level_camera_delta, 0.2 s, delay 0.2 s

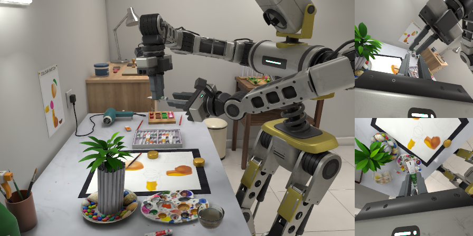R -61 227 850, 7 100 -5, 61 0 79, 15. L -9 230 811, -79 9 60, 50 -47 73, 22. Base. Camera 572, 0 34 94, 100 0 0

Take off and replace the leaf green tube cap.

R512498492500500500495 L500500500 B500500500
